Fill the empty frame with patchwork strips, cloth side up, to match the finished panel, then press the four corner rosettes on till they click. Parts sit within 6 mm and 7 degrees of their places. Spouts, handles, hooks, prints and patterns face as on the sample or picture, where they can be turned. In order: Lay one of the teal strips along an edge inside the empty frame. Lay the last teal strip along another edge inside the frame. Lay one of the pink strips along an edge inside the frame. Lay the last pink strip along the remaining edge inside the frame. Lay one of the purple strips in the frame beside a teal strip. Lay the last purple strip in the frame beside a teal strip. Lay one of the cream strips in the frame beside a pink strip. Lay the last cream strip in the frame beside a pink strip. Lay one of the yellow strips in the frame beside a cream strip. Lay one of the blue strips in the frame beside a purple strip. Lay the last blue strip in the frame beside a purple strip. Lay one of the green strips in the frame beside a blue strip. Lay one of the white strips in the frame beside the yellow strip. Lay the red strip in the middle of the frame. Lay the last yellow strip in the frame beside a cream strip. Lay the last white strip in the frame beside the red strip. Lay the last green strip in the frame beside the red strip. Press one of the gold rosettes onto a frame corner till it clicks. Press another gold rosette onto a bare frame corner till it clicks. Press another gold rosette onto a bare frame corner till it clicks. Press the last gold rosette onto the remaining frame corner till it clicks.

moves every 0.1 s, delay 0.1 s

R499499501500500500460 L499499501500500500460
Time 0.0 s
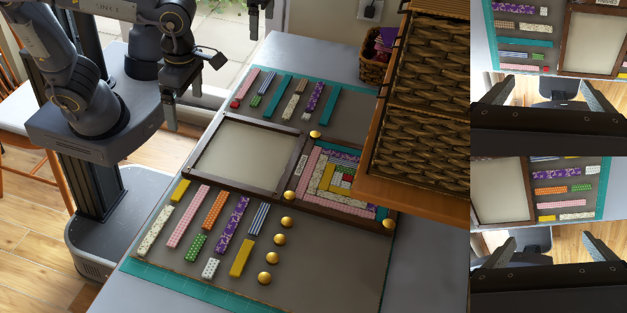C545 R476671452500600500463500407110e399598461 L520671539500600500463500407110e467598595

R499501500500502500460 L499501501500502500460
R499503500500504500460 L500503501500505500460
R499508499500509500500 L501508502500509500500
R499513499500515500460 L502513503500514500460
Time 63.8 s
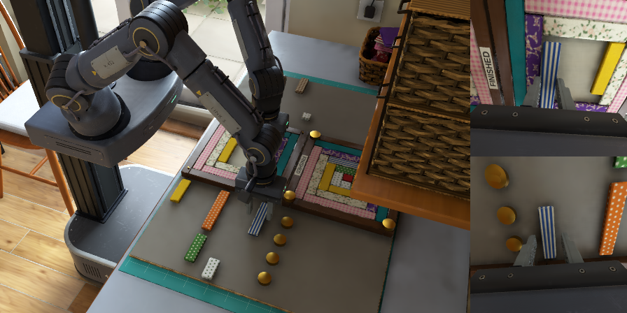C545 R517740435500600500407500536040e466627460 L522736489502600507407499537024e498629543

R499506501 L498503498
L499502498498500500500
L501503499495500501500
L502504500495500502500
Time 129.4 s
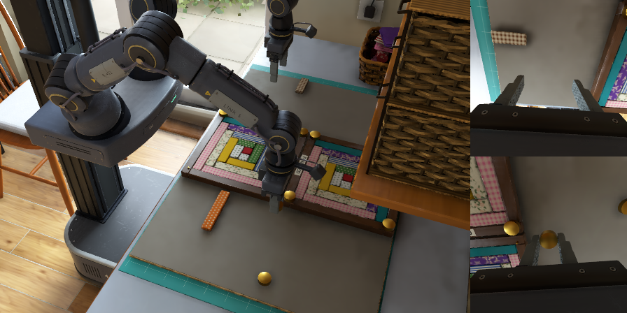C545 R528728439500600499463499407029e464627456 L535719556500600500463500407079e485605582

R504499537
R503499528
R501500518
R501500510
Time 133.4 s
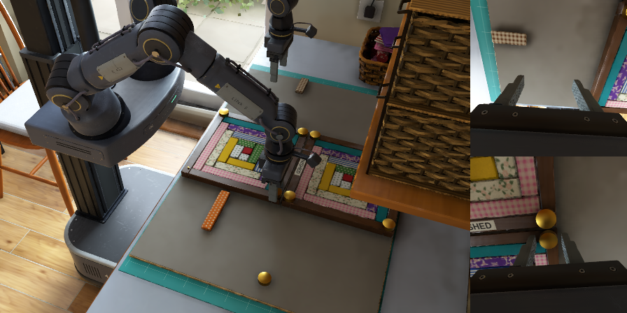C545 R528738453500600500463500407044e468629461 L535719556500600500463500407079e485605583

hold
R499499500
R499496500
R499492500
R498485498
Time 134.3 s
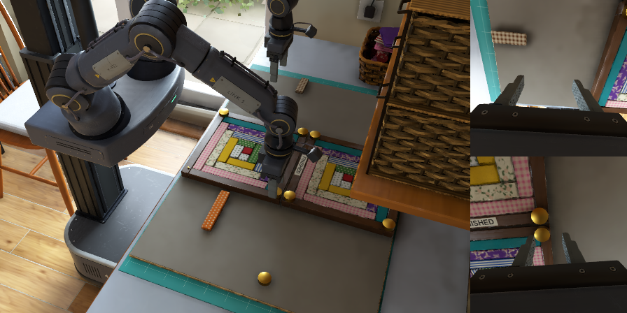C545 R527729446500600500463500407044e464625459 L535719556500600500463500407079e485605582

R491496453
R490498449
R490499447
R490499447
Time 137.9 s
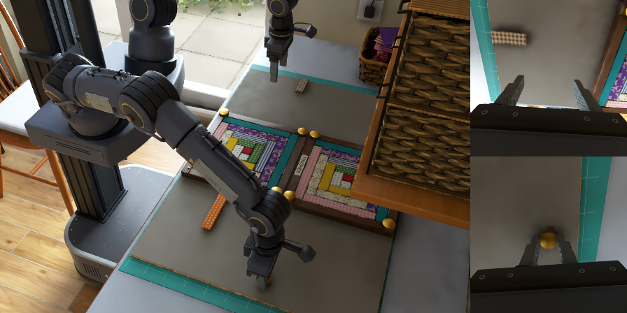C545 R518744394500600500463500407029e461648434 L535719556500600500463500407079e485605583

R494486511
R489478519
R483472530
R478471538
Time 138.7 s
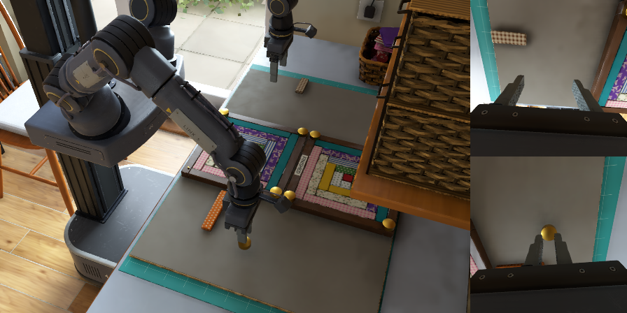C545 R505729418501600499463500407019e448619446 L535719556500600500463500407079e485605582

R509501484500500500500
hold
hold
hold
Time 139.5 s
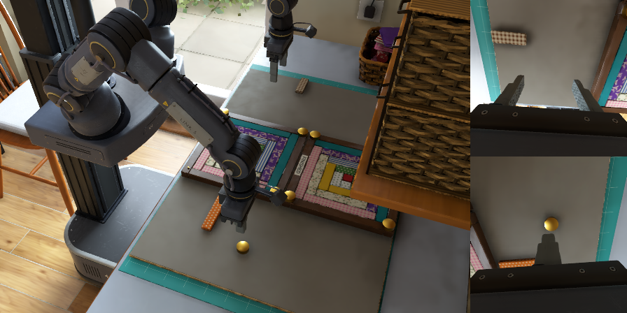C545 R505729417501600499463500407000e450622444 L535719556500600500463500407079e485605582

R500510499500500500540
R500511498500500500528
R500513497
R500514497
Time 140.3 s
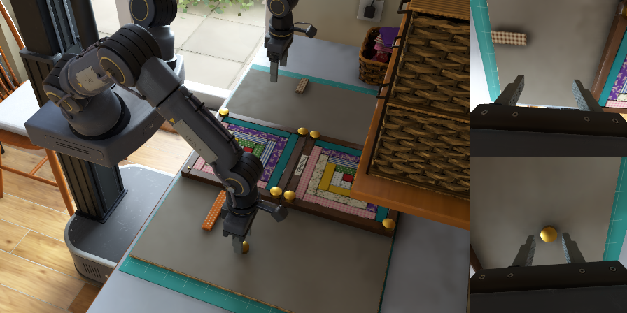C545 R506740414500600500463501407044e454629441 L535719556500600500463500407079e485605582

R500507501
R500505501
R499503500
R499501500
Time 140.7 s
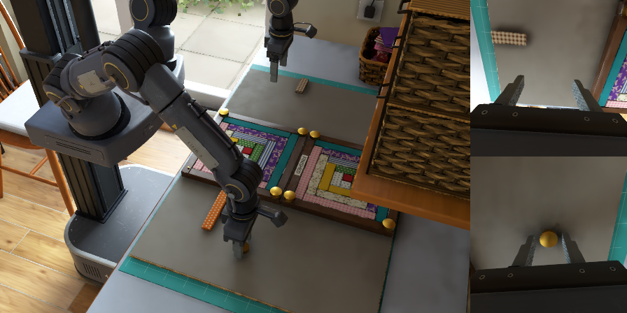C545 R506743415500600500463501407044e455630440 L535719556500600500463500407079e485605582

hold
hold
R500499501500500500460
R500499501500500500460
R499499500500500500460
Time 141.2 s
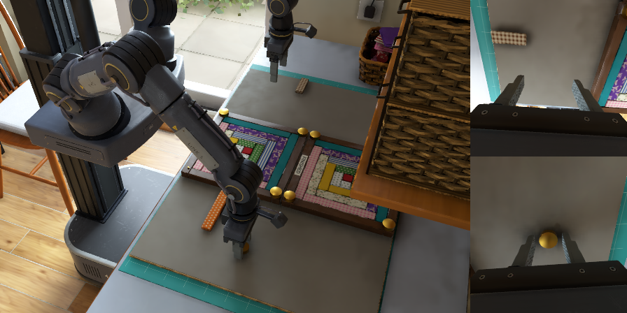C545 R506744415500600500463501407040e455631440 L535719556500600500463500407079e485605582

R499500500500500500460
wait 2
R499499501
R498497503
R497493506
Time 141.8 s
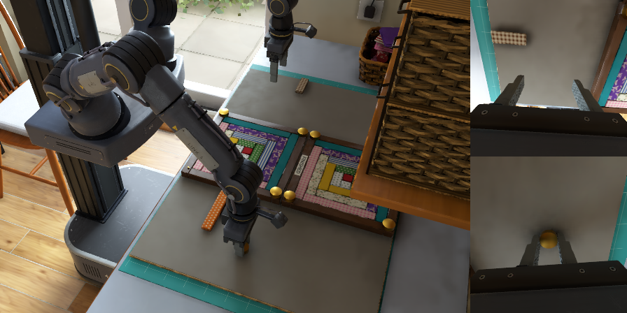C545 R506743415500600501463501407028e455630441 L535719556500600500463500407079e485605582

R493485513
R488477520
R482472530
R478472539
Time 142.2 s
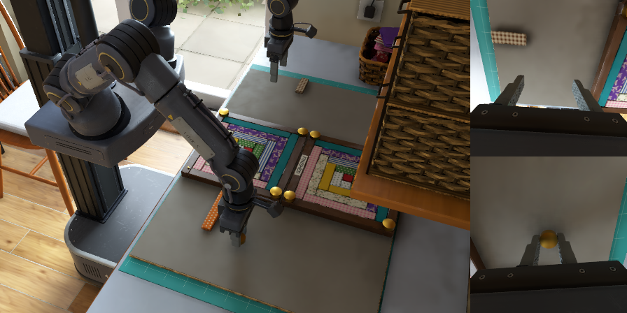C545 R503737421501600500463500407028e450621445 L535719556500600500463500407079e485605582

R475478545
R473487547
R473494547500500501500
R473498547
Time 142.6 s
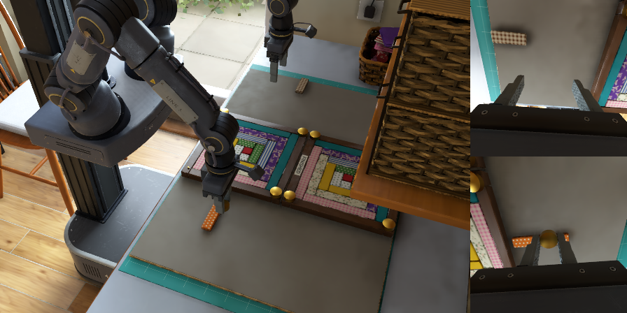C545 R492729440500600500463500407028e442610455 L535719556500600500463500407079e485605582

R473499548
R473499548
R474499545500500500500
R476500542
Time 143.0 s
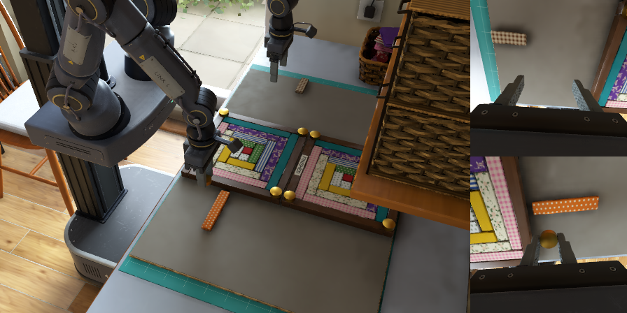C545 R481729460500600500463500407028e437604463 L535719556500600500463500407079e485605582

R480500536
R484500527
R489500517
R494499509
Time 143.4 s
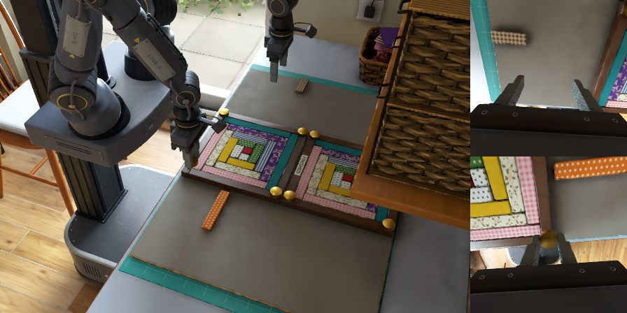C545 R473729473500600500463500407028e435601469 L535719556500600500463500407079e485605582

R498499504
hold
hold
hold
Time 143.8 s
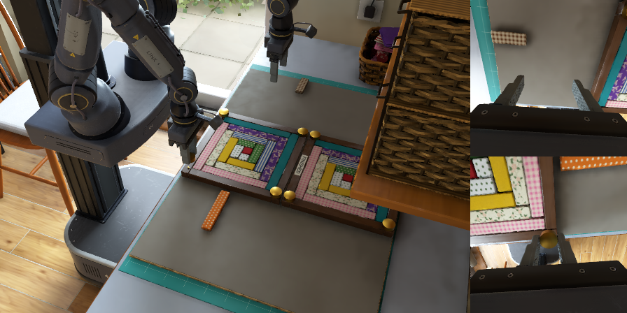C545 R472729475500600500463500407028e435601470 L535719556500600500463500407079e485605582

R498501500
R498504500
R497508501
R496511501
R496512501
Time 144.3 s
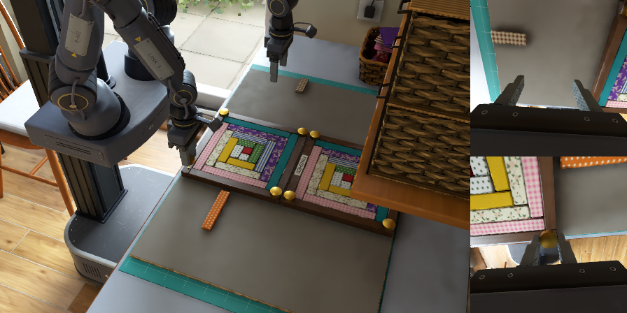C545 R471732475500600500463500407028e438602470 L535719556500600500463500407079e485605582

R497511501
R498509501
R499506500
R499504500
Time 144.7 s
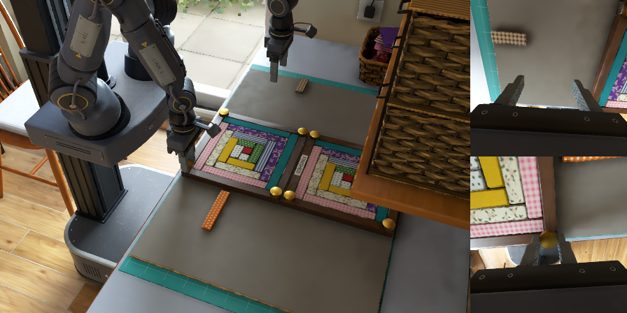C545 R471736475500600500463500407028e443604471 L535719556500600500463500407079e485605582

R499504500
R499504500
hold
hold
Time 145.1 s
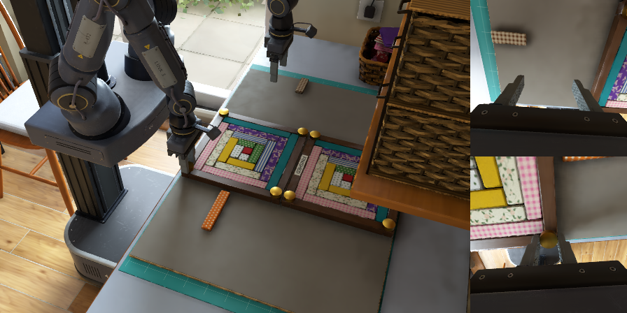C545 R471738475500600500463500407028e445605471 L535719556500600500463500407079e485605582

hold
R499501500
R499503500
R500505500
R500505500
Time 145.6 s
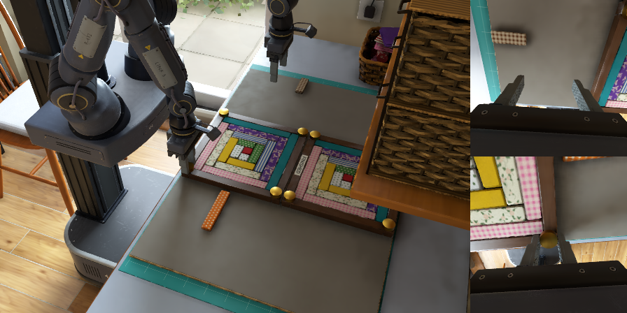C545 R471738475500600500463500407028e445606471 L535719556500600500463500407079e485605582

R500506500
hold
hold
R499502500
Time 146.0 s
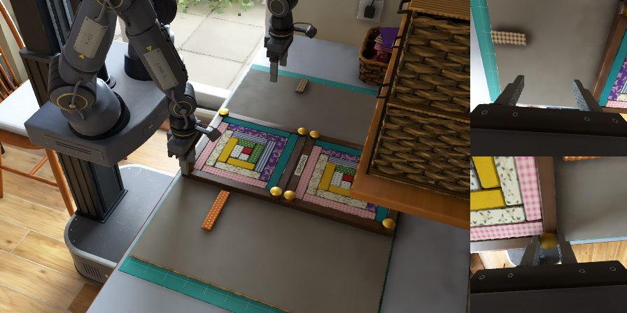C545 R471739475500600500463500407028e446606471 L535719556500600500463500407079e485605582

R499500500
R499498500
R499497500
hold
hold
R499497500500500500516
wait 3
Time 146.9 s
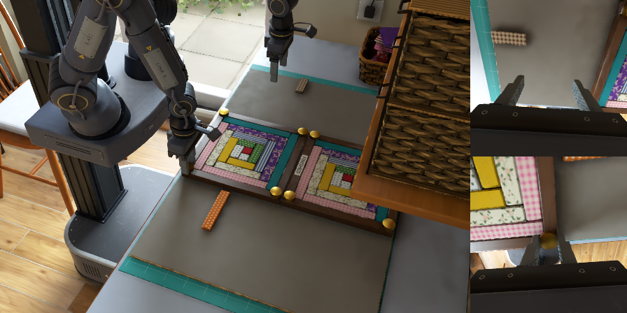C545 R471739475500600500463500407028e446606471 L535719556500600500463500407079e485605582

hold
hold
hold
R500498500
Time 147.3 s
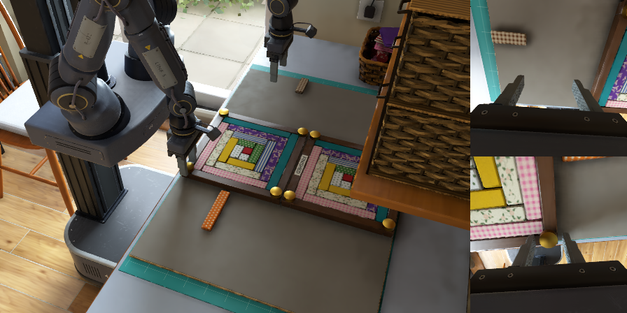C545 R471738475500600500463500407044e445605471 L535719556500600500463500407079e485605582

R499494500500500500536
R497484495
R495476489
R490469478
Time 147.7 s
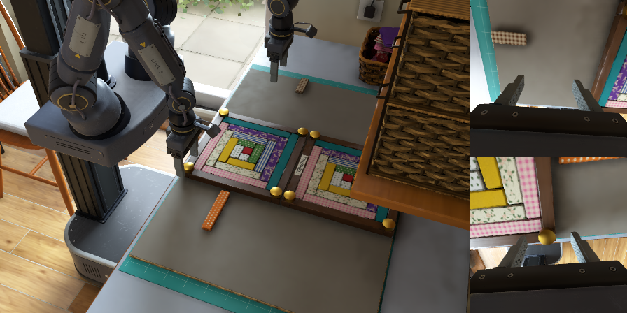C545 R470732473500600500463500407080e437602469 L535719556500600500463500407079e485605582

R486466468
R484470464
R485479467
R490488476
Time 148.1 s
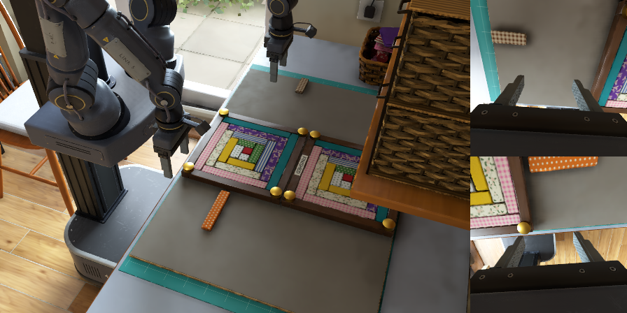C545 R464720459500600500463500407080e418598462 L535719556500600500463500407079e485605582

R494494486
R497498495
hold
hold
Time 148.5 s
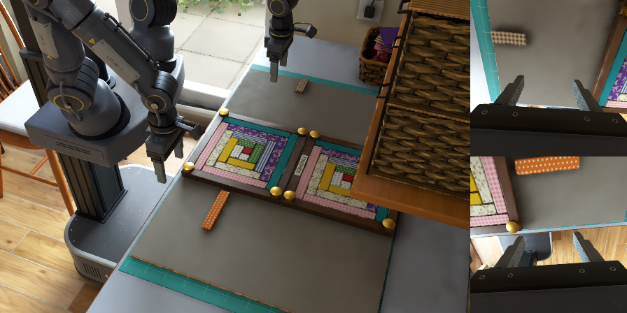C545 R463719455500600500463500407080e415598461 L535719556500600500463500407079e485605582

hold
hold
hold
hold
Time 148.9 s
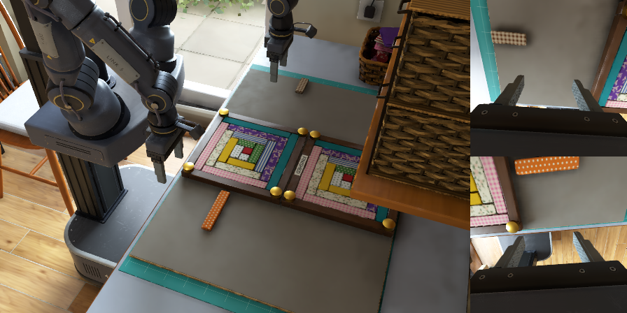C545 R463719455500600500463500407080e415598461 L535719556500600500463500407079e485605582

hold
hold
hold
hold
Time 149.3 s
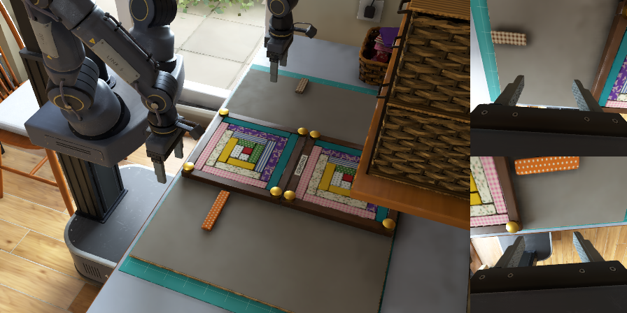C545 R463719455500600500463500407080e415598461 L535719556500600500463500407079e485605582

done
